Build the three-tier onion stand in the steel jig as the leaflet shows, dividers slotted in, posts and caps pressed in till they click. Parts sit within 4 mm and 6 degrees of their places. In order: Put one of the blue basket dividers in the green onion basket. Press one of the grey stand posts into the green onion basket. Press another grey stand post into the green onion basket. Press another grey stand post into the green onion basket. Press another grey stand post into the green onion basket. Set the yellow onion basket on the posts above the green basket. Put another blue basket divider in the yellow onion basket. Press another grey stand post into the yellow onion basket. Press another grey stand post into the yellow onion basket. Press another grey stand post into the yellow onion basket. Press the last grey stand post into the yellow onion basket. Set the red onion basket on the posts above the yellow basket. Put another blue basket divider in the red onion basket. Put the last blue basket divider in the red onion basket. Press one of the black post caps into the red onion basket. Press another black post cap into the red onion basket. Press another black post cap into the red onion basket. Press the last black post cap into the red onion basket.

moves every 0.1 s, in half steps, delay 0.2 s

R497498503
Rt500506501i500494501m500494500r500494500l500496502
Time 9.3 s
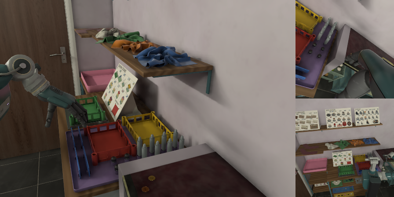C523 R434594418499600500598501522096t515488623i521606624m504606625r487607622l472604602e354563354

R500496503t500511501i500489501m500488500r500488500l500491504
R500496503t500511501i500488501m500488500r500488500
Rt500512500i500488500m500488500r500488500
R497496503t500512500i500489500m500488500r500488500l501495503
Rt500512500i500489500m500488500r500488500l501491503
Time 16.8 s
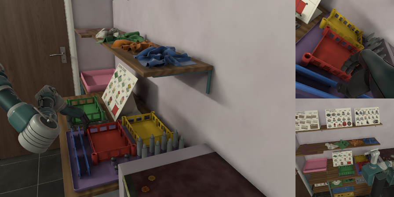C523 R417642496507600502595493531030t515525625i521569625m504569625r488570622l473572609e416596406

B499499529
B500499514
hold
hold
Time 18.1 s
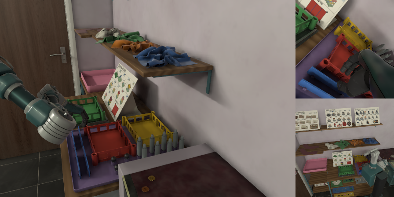C523 R413645505509600497591493542020t515530625i521565625m504565625r488565622l472567609e424599422

R496552498t500505500i500494500m500495500r500494500l500495500
R497540500t500505500i500495500m500495500r500494500l500495500
R497520500t500505500i500494500m500495500r500494500l500495500
Rt500505500i500494500m500495500r500494500l500495500
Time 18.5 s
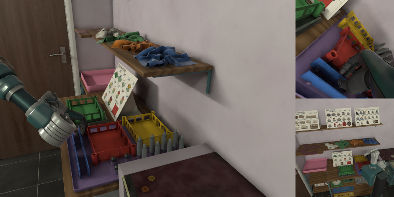C523 R413656505513598487590493542008t515536625i521559626m504559625r488558622l472561609e421605426

R497500500t500502500i500499500m500495500l500495500
Rt500508497i500496498m500499499l500494500
Rt501514495i499494497m500499498r500497499
R497498500t502519492i499491496m500498497
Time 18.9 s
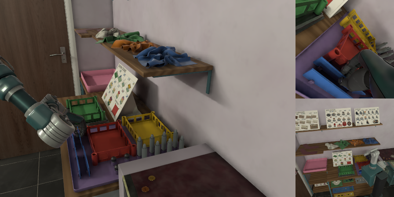C523 R413658505514598487590493542001t515538626i521554627m504554626r487553623l472555609e420605426

R497484500t502518493m500497498r501496498
R497466500m500496499e513486502
R497446500t501517494e515480505
R498436501e515480505
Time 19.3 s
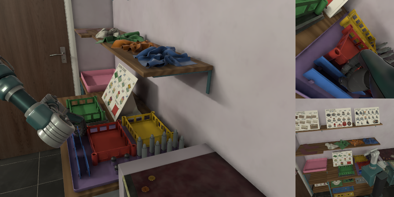C523 R413658505513598487590493543000t515540624i521554625m504554625r487553623l472551609e421605426

R497440500i500489496r500498499
R497454500
R497474500
hold
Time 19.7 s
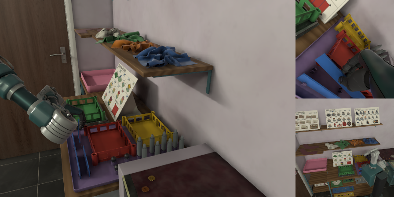C523 R413646505513598487590493542000t516540624i521555626m504553625r488551622l472551609e423602427

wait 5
R497500500
hold
hold
R493488514502494499500
R488476529502486499500
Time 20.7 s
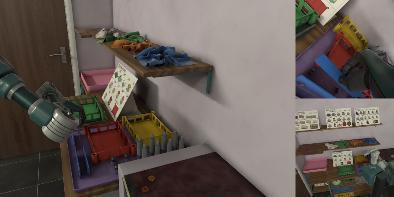C523 R413643505513598487590493542000t516540625i522555626m504554625r487551622l472551609e424601428

R481464548504476499500
R478460559506470498500
R479458564507466496500
R479458564507464496500e518482532
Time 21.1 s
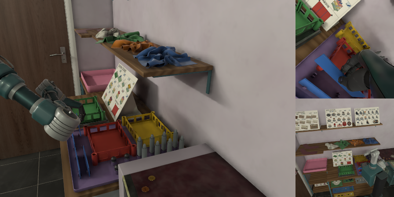C523 R411640510515598490586492550000t516540625i522555626m504554625r487551622l472551609e425601432

R482462561506464498500
R482466561506464498500
R483470560509464498500
R485470559509462498500
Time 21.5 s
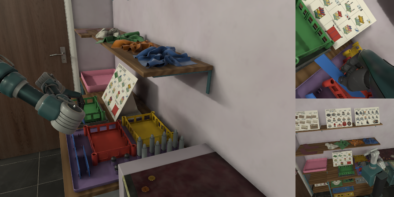C523 R407631523519598498571488569000t516540625i522555626m504554625r487551622l472551609e428599439

R486474557507464496500
R488476559507464496500
R486482560507464499500
R489484560507464499500e512480514
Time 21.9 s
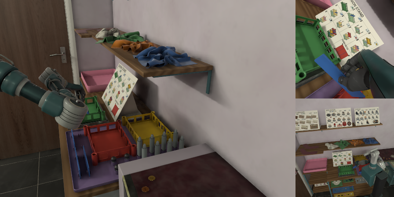C523 R405626536520598508551483584000t516540625i522555626m504554625r487551622l472551609e430596444

R489490560507464496500e510480515
R489494560507464496500
R487500562509464498500
R490506562507464499500t499516494i498488495m501497498r501497499
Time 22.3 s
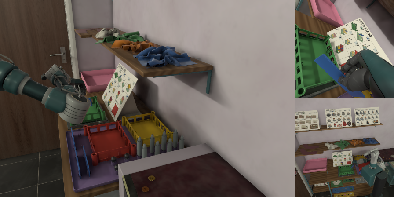C523 R403623549518597517527478594000t516540625i522555626m504554625r487551622l472551609e432593448

R490512562509462498500
R490518562507462496500
R487526562507464496500
R487530562507464499500
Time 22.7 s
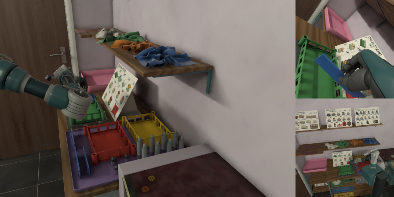C523 R401624562514595526502473596000t516540625i521555626m504554625r488551622l472551609e432591452

R485536561507464499500
R483538563506464498500
R479542564507464496500
R479542564506466498500e499458572
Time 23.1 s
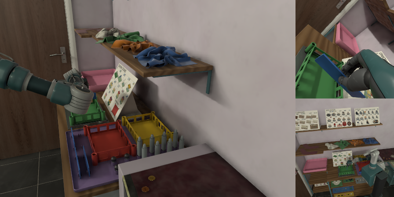C523 R398629575508594533477469592000t516540625i521555626m504554625r488551622l472551609e432589460

R481536551506474498500e498454568
R486526539504482499500e496458556
R489516521503490500500e495478534
hold
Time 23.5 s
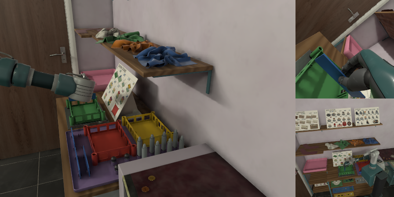C523 R395637586502593538458466584000t516540625i521555626m504553625r488551622l472551609e432582474

hold
hold
hold
hold
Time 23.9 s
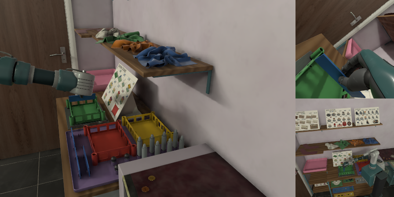C523 R394640590499592540453465581000t516540625i521555626m504553625r488551622l472551609e431579478

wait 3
Ri499489496m500498500
R494500500
hold
hold
R499504498500498497500
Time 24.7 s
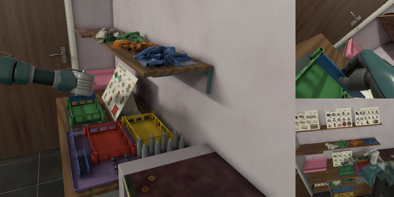C523 R394640590499592539453465581000t516540625i521555626m504554626r488551622l472551609e431579478

R500508500500496494500
R500512500
R497514500500498497500
R497518500
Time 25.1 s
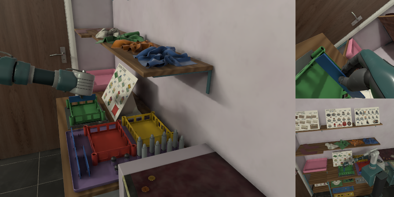C523 R394641590500592540451466580000t516540625i521555626m504554626r488551622l472551609e431579478

R497518500
R497514497
R496506493
R498502491
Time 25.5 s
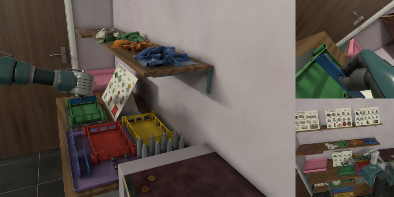C523 R394644590501592540450466580000t516540625i521555626m504554626r488551622l472551609e431580479

R498502494
R496502498495500497500
R493500504488500495500
R491498508486500493500
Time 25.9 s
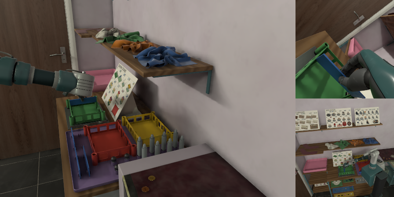C523 R395645589501592540450466580000t515540625i521555626m504554626r488551622l472551609e431580478

R492498507486500493500
R492498507486500493500
R492498507488500495500
R492500507488500495500
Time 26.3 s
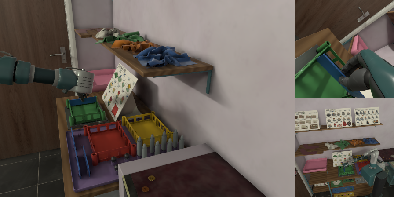C523 R394646590505595532449475582000t515540625i521555626m504554626r488550622l472551609e430578482

R492500507488500495500
R491498508486500493500
R490500506486500493500
R491500508488500495500
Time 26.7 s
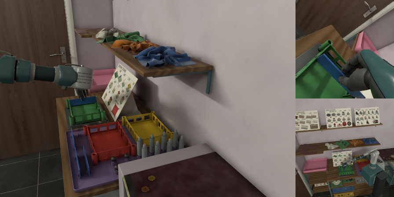C523 R394646591508597523448484584000t515540625i521555626m504554626r488550622l472551609e428575487

R492500507488500495500
R492498507488500495500
R492500507488500495500
hold
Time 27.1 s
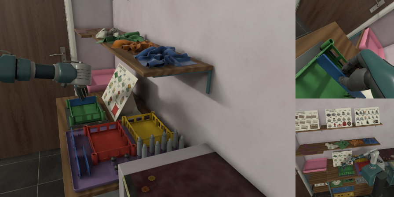C523 R393646592512598514448494585000t515540625i521555626m504554626r488551622l472551609e426573492

hold
R496498498
Rt501516494m500497498r500498499
R497500500
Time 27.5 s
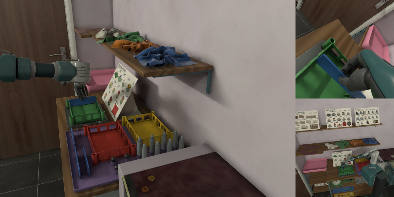C523 R393646593514599509448500585000t515540625i521555626m504554626r488551622l472551609e424572495

R497512500
R497526500
R499538498
R499540498e490520506
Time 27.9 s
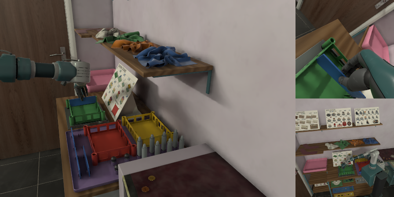C523 R393647593514599509448500585000t515540625i521555626m504553625r488551622l472551609e424572495

R497534500
R497524500
R497514500
hold
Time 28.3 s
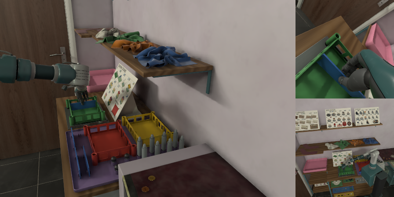C523 R393654593514599509448500585000t516540625i521555626m504553625r488551622l472551609e422576496

hold
Rt500512496i500491497m500498499
R499500498t500504499i500497499m500499500r500499500
Rt500499500i500501500m500501500r500501500l500501500
R499498498t500499500r500502500l500502500
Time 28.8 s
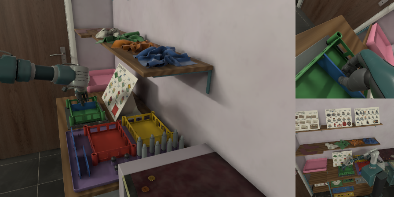C523 R393656593514599509447500585000t515540625i521555626m504553625r488551622l472551609e422577496

Rt500498500i500502500m500502500r500503500l500503500
R497494500t500498500i500502500m500503500r500503500l500503500
R497476500t500494500i500506500m500506500r500507500l500505500
R497456500t500490499i500510499m500511500r500513500l500512500
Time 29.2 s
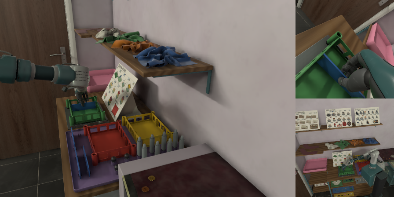C523 R393656593514599509448500585003t516538625i521557626m504555625r487553622l472553609e422577496

R496448498t500486499i500514499m500515500r500517500l500516500
R499452496t499486499i500513499m500514500r500512500l500518500
R511464479500506500500i500509500r500510500l500513500
R527476461500512500500t500495500e529474464
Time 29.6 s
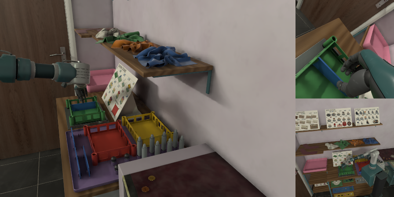C523 R393649593514599509448500585022t516529624i521566625m504566625r487565622l472564609e423573495

R547482438500518500500e539474442
R559480425500522500500l501501500e545474421
R567478415499526498500
R568474414499528498500
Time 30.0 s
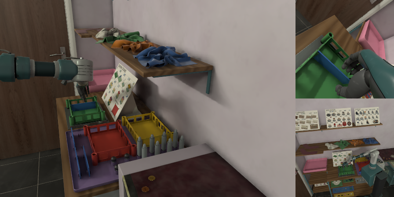C523 R400642584515599508456499590041t515519624i521575625m504575625r487575622l472577609e429568488

R571472417500530500500
R573472420500532500500
R576470426498534501500e518478418
R580466430497534500500
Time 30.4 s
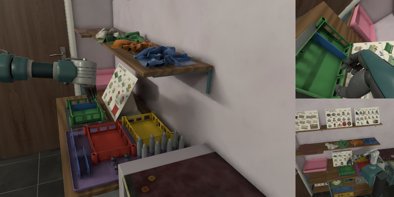C523 R415637566516599505475499597041t515519624i521575625m504575625r487575622l473577609e438564469

R584466435499534498500
R585468436500534500500
R581478429500536500500
R578488422499536498500e496492426
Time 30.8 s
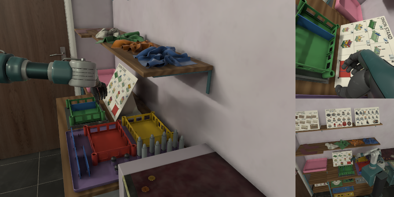C523 R432631552517599501499499600041t515519624i521575625m504575625r487575622l473577609e441561452

R571496414499536498500e492494424
R567500410499538498500e489492424
R563504408500538500500
R562502406500536500500
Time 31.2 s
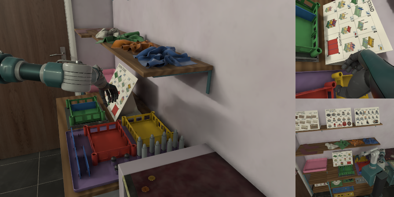C523 R449628536517599496525499597041t515519624i521575625m504575625r487575622l473577609e440559436

R562502406498536501500
R560504405497536500500
R559506403499536498500
R557504405500536500500
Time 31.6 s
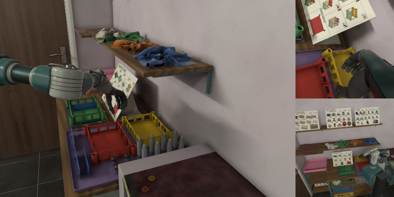C523 R462629516514599492549500587041t515519624i521575625m504575625r487575622l473577609e437559421

R559504403500536500500
R559506403500534500500
R559506403499532498500
R557506405499532498500
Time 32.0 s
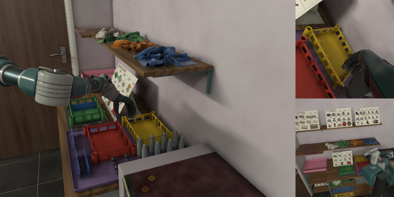C523 R474631496512599489569500572041t515519624i521575625m504575625r487575622l473577609e431559408

R556508403499532498500
R556508403500530500500
R555510404500528500500
R553512411500524500500
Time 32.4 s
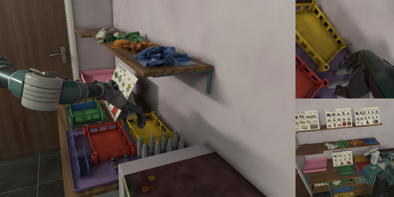C523 R487632476509599486584500555041t515519624i521575625m504575625r487575622l473577609e426558400

R542514429499518498500
R527514449499514498500
R513510475
R502504490
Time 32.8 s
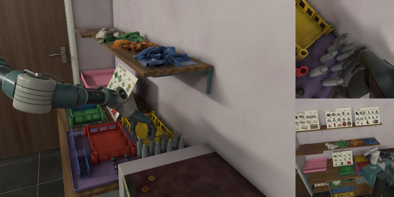C523 R496635461507599485591500542041t515519624i521575625m504575625r487575622l473577609e423558395

R497500500
hold
hold
hold
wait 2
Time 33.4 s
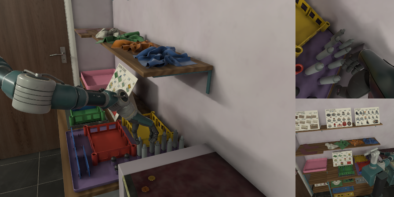C523 R498637458507598484592500539041t515519624i521575625m504575625r487575622l473577609e423558395

R497496503
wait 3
R497516497500502500500t500502500i500498500m500497500r500496500l500498500
R496532495t500505500i500495500m500495500r500494500l500496500
R496546495
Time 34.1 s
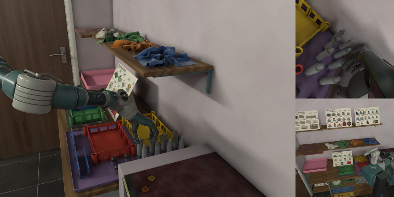C523 R498636458507598484592500539041t515519624i521575625m504574625r487575622l473577609e423558395

R497550497t500504500i500495500m500495500r500494500l500496500
R497548500t500503500i500495500m500495500r500494500l500496500
R496538501t500503500i500495500m500495500r500494500l500496500
R497520500t500503500i500495500m500495500r500494500l500495500
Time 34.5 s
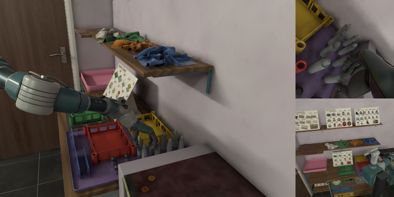C523 R498646457506598484592500538030t515524624i521569625m504568625r487568622l473572609e425560397

Rt500503500i500495500m500495500r500494500l500495500
Rt500504500i500495500m500495500r500494500l500495500
Ri500495500m500495500r500494500l500494500
Rt500499500i501500500m500495500r500494500l500494500
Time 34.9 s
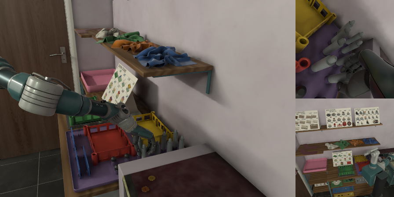C523 R498650457506598484592500538021t515527624i521563625m504562625r487560622l473566610e426561399

R496494501t500501500i500499500m500499500l500494500
R496476501t500508498i500496499r500499499l500495500
R497456500t501515497i499493498m500499499
R497444500t500512497
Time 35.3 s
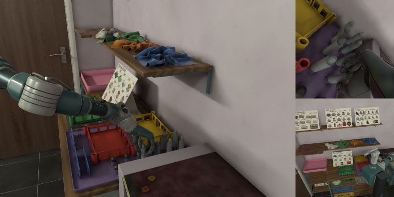C523 R498650457506598484592500538019t515526625i521562626m504559626r487554622l472559610e426561399

R496446498t501511497i499493498m500496498
R497464500t501511497i500492497
R497486500
hold
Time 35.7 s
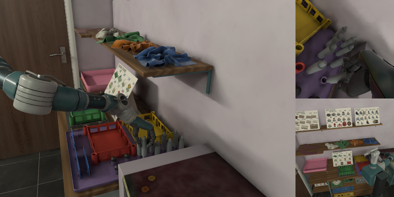C523 R498639457507599484592500538016t515530624i521562626m504560626r487555621l472557610e424559396

Rt501512497
R496494501i499492498
R496476501500498500500t501513496m500496498
R493452504500494500500
